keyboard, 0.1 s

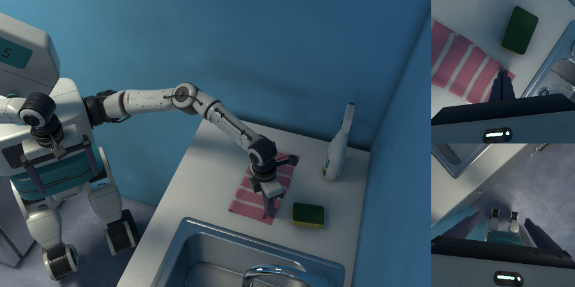R -390 912 662, 0 100 0, -90 0 -43, 128. L 167 1136 706, 16 98 -10, 34 -15 -93, 2. Camera 2069, 0 76 65, 100 0 0

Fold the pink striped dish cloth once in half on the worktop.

L> z38
